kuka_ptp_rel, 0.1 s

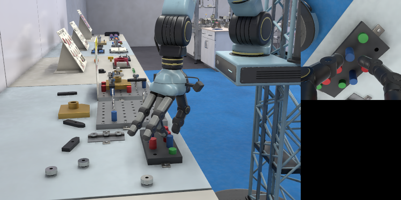R joints -43 33 11 115 -13 30 20, 431 470 79, 3 3 -100, 73 68 4, 25, tips 0 -26 176, 30 124 157, 0 23 178, -30 121 160. Torso joints 537. Base. Camera 522 1415 427, -4 -96 -27, -100 4 -1

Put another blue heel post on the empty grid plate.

PTP_REL {A1 -0.20, A2 0.30, A3 -0.16, A4 0.13, A5 -0.11, A6 -0.45, A7 0.18}
GRIP(16.0)
SET_thumb({thumb_x 0.0, thumb_y 1.2, thumb_z 0.0})
SET_middle({middle_x 0.0, middle_y -1.2, middle_z 0.0})
